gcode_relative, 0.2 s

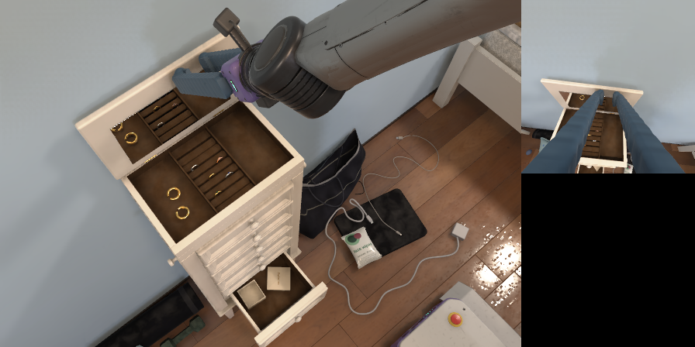R 914 293 1195, 70 -1 -72, 0 -100 1, 30. Camera 384 515 1912, 37 -23 -90, -62 -79 -5

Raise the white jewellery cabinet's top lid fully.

G91 G1 X10.9 Y0.4 Z0.5
